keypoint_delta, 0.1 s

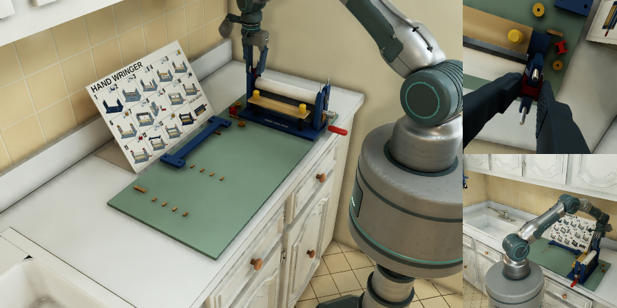R 59 682 1429, 0 100 0, -83 0 55, 26. Base. Camera 852, -1 60 80, 100 2 0

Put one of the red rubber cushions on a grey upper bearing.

R500500500511501493488501508 B500500500
